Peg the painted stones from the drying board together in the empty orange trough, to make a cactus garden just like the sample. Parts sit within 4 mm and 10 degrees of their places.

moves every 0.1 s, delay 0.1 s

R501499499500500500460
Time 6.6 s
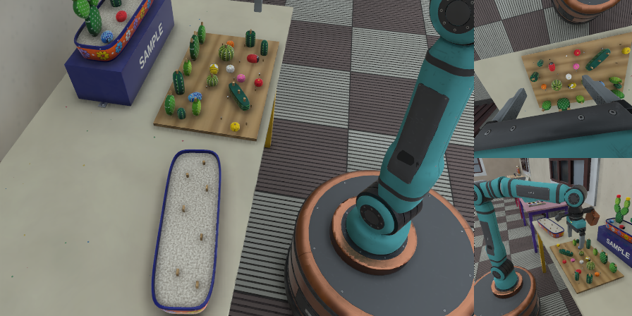C551 R520649513500600500483500401110

R499503500500500500460
R496511503500500500460
R493524505500501500460
R492537506500502500475
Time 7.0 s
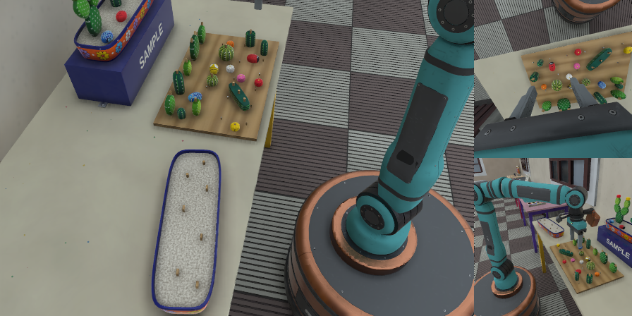C551 R519653514500600500483500401047

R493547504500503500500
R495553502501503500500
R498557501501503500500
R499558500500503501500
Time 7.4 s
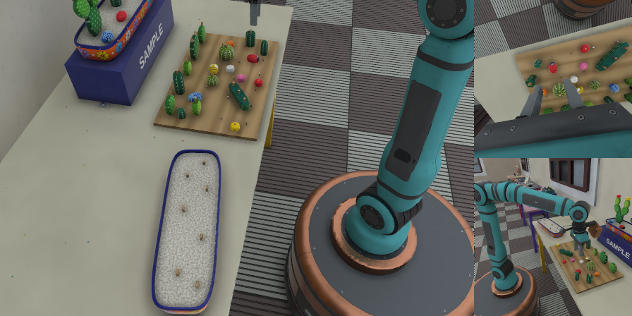C551 R516672516501600500479500402042

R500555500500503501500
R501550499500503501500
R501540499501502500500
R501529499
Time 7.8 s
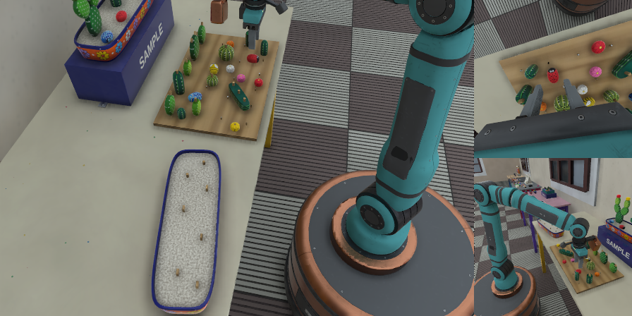C551 R516691516500600500476500403042

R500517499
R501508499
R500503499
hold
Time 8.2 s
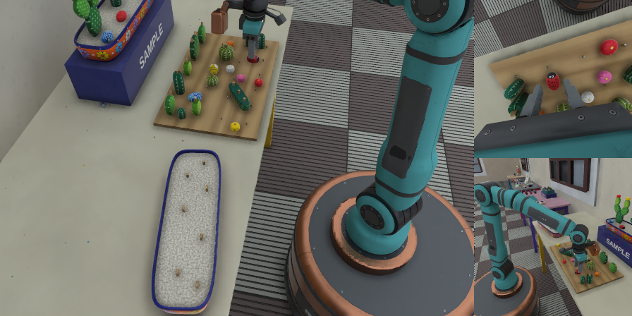C551 R516696516500600500476501403042

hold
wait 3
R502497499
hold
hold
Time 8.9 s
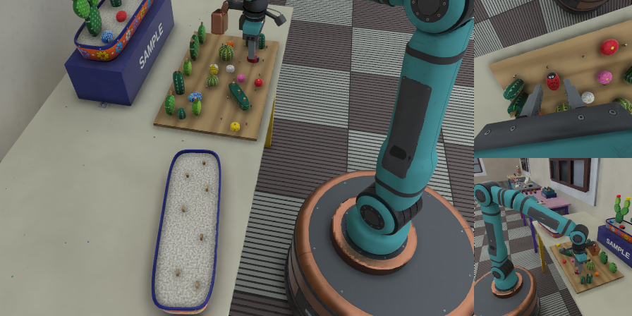C551 R516696516500600500476500403042

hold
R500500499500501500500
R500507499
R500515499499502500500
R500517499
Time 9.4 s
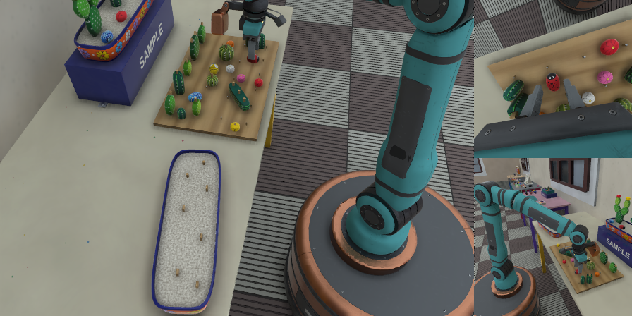C551 R516699516500600500474500403042

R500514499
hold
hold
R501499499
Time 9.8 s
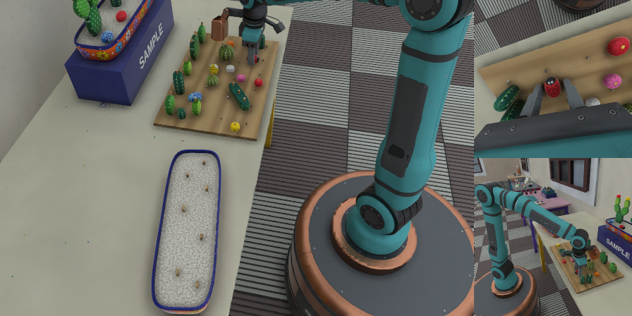C551 R516703516500600499474500404042

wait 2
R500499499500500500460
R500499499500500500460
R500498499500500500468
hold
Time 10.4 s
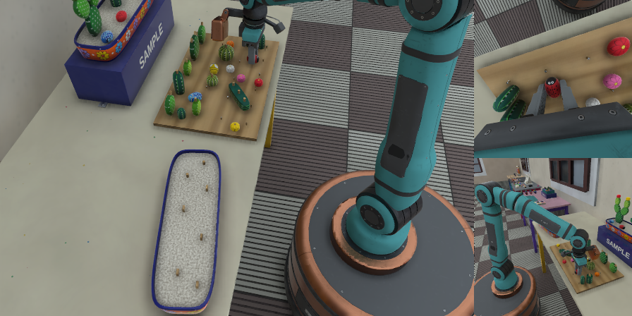C551 R516703516500600499474499404027

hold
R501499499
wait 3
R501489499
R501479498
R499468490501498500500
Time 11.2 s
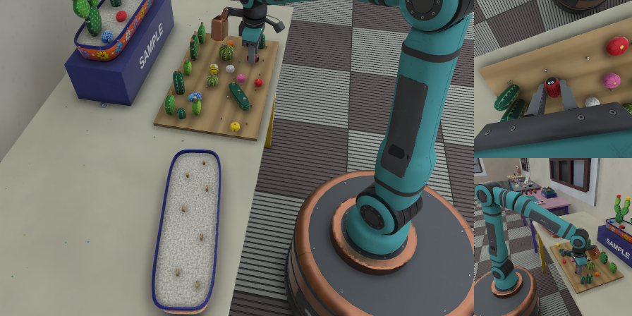C551 R516700516500600499474499404027

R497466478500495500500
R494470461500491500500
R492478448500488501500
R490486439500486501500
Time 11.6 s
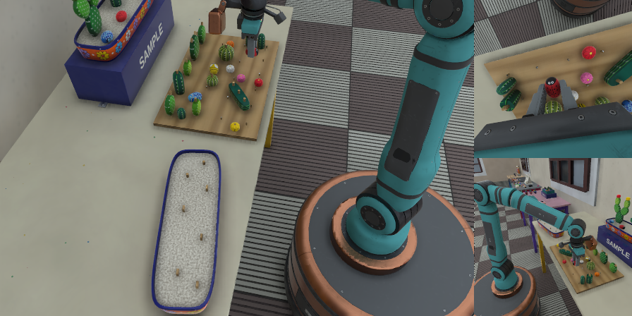C551 R514690504500600500483500401027

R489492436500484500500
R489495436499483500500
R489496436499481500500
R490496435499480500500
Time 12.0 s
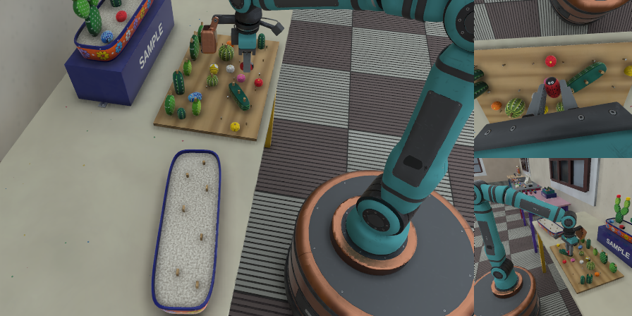C551 R510687481500600500505500400027

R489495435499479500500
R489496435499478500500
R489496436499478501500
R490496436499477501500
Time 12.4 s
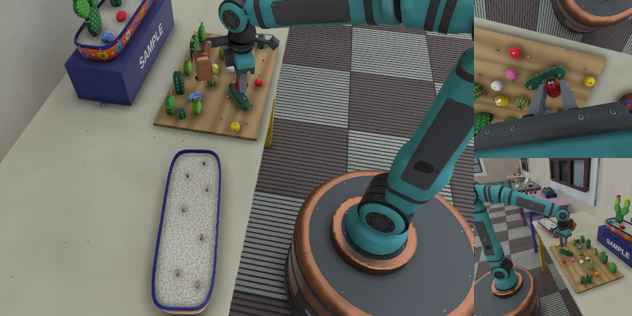C551 R505686458501600501532500405027

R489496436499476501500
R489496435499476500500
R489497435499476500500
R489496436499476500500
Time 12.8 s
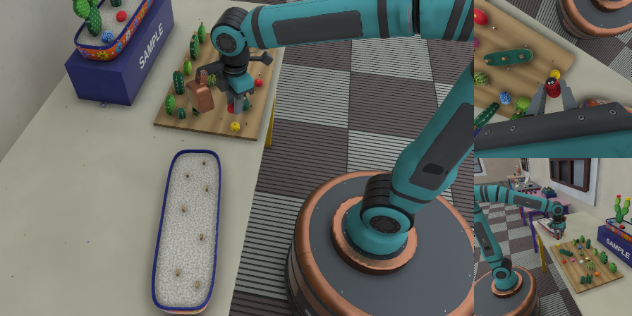C551 R501685434500600501558500419027

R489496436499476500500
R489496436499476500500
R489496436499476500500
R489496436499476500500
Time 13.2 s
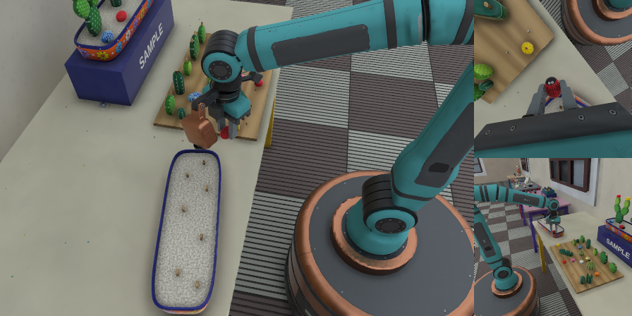C551 R497684411500600501580500440027

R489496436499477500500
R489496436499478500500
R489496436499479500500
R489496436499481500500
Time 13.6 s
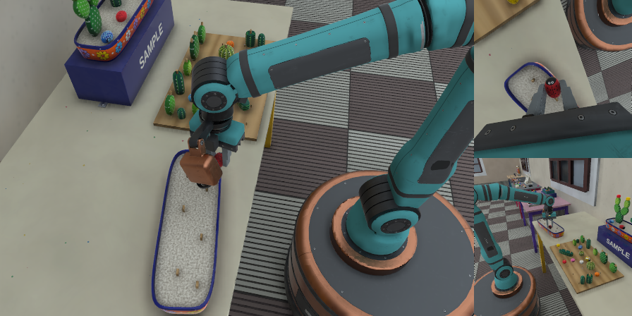C551 R493683388500600501594500465027

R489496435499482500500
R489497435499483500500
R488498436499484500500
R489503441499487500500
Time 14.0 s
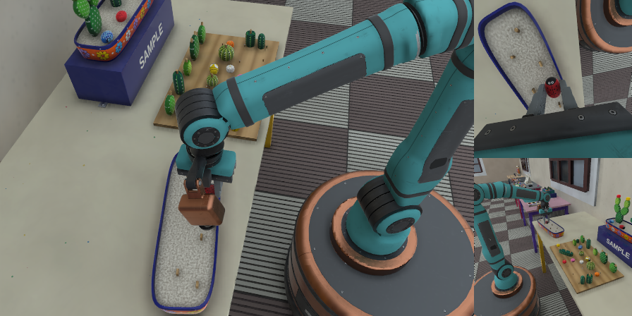C551 R488682365500600501599500486027

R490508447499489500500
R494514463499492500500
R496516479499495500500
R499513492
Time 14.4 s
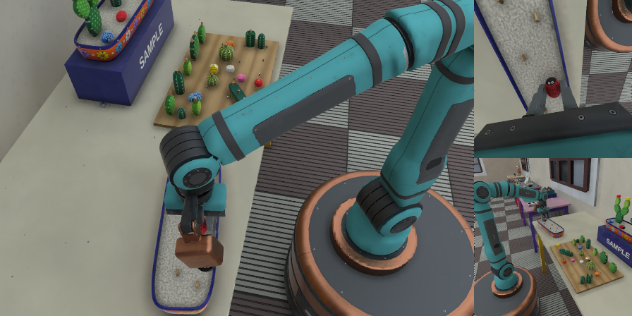C551 R485686350501600501600499498027

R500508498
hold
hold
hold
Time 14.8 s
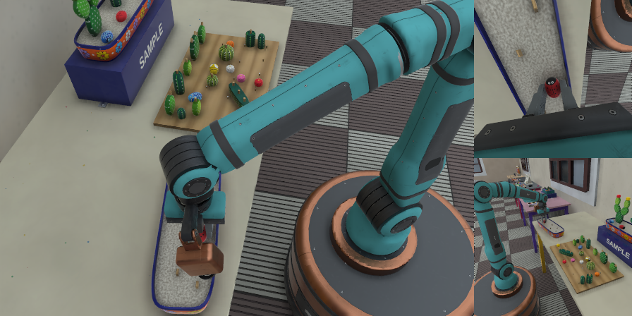C551 R485689349500600500600500498027

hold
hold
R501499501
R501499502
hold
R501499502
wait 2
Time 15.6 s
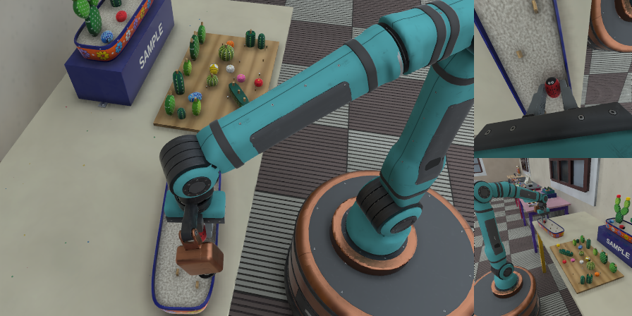C551 R485689349500600500600500498027

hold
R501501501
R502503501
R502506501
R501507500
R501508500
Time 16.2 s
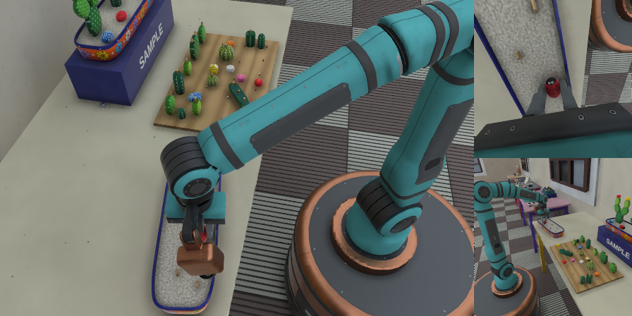C551 R486691349501600500600499498027

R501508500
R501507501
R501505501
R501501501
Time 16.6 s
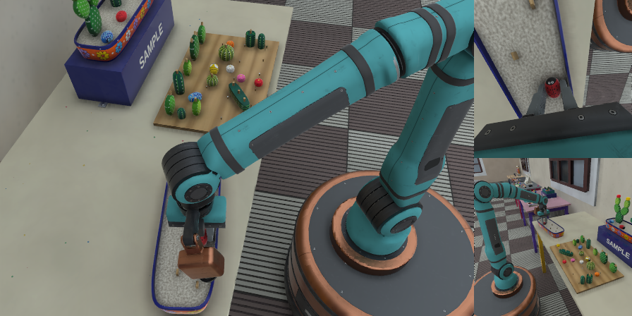C551 R486693349500600500600500498027

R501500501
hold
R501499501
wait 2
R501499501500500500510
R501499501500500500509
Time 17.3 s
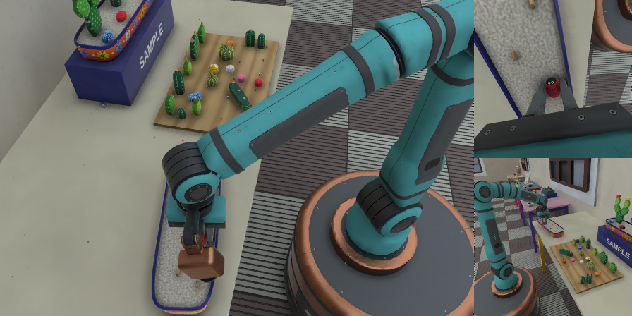C551 R486693349500600500600500498027

hold
hold
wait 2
R501489500
R500480502
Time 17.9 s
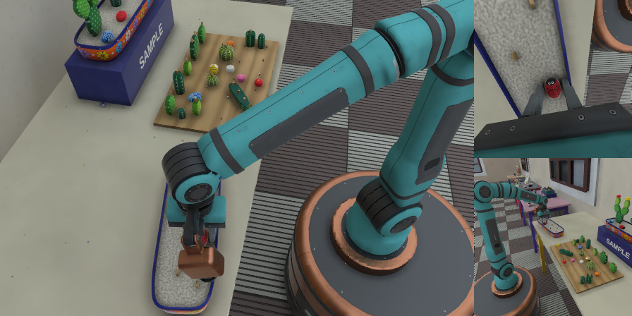C551 R486693349501600500600499498036

R500472511499499501500
R498472523499498501500
R497478540500497500500
R495486553500496500500
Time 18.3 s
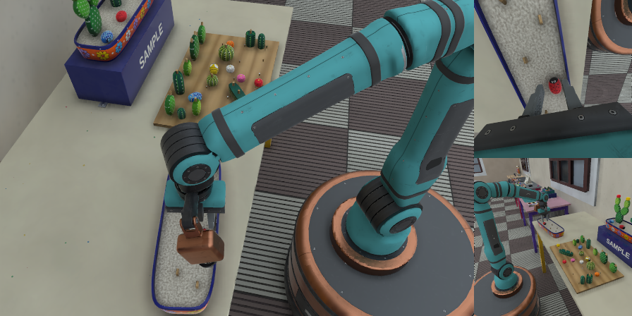C551 R485684354500600499600500500036

R493494561500495500500
R493498564500494500500
R493499565501493500500
R494500565501493500500
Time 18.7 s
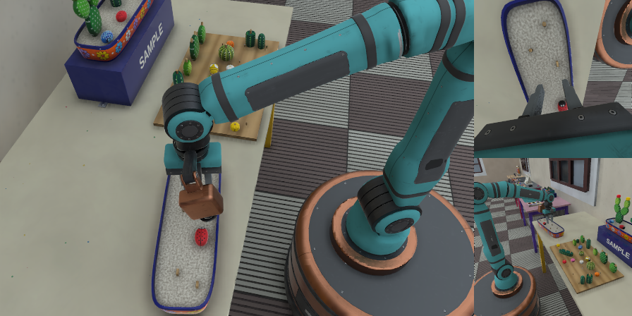C551 R482682379500600499600500507036

R494500566501493500500
R494500566501493500500
R493500566501492501500
R493500565501492501500
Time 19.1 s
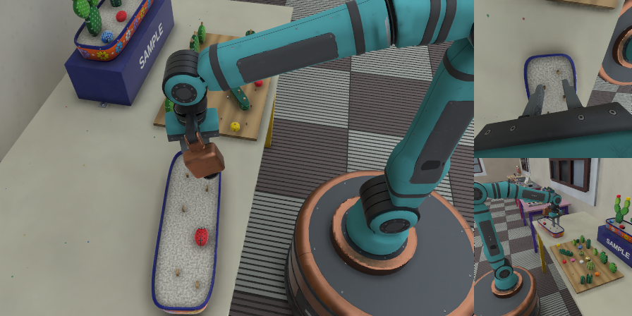C551 R480683403500600499599500517036

R493500565501492500500
R493500565501492500500
R493500565501492500500
R493500565501492500500
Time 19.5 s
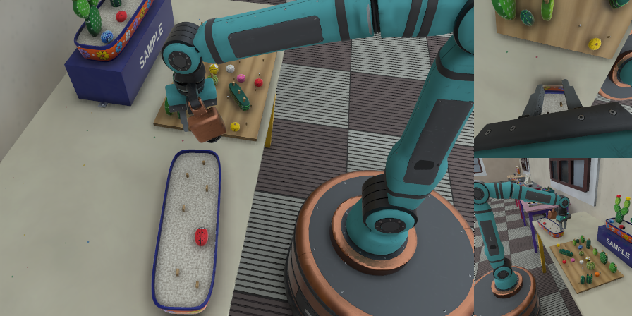C551 R477683426500600499596501527036

R493500565501493500500
R493502565501493500500
R493506565501494500500
R493511563501494500500
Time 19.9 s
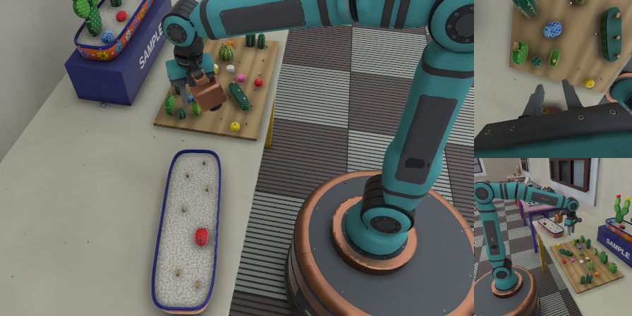C551 R474684450500600498594501535036

R494519556501495500500
R495525547501496500500
R497526531501497500500
R499523516
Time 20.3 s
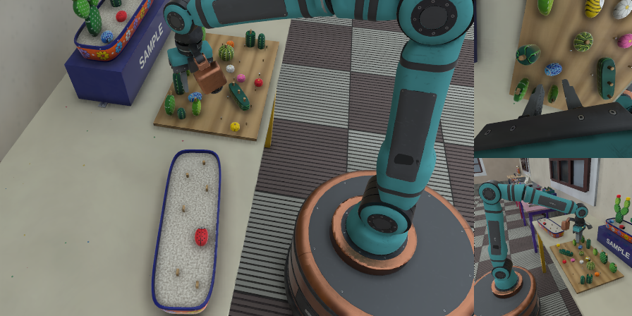C551 R472692468500600498592501540036

R500516505
R501509501
hold
hold
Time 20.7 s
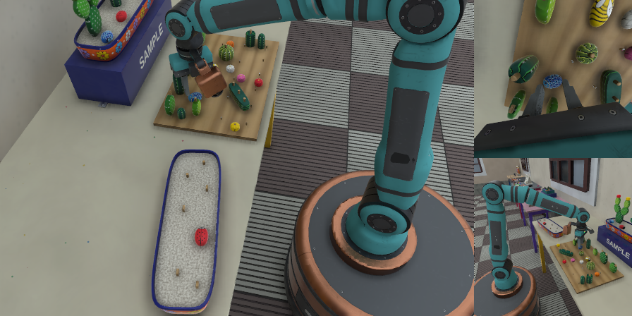C551 R472697469500600499591500541036

R500499499
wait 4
R501499498
hold
hold
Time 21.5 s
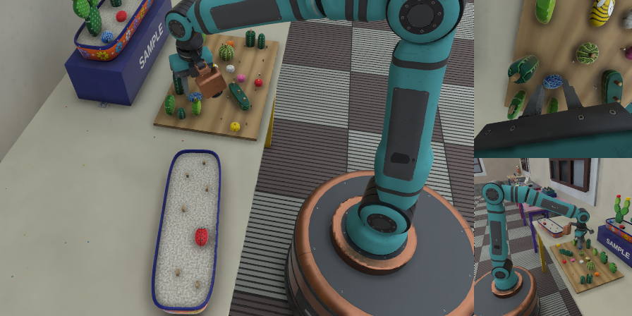C551 R472697469500600499591500541036

hold
R500498499500500500519
hold
hold
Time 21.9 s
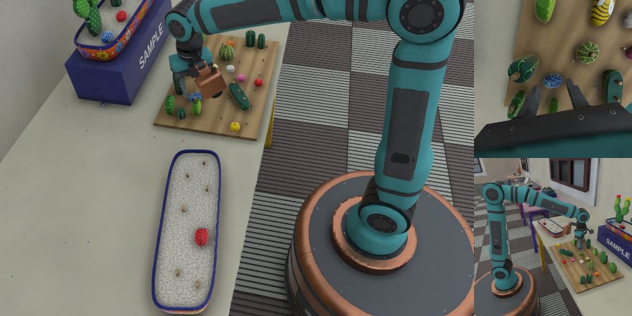C551 R472697469500600499591500541055

hold
R501500499501499501500
R501507500501497501500
R501515500501495501500
R501517500
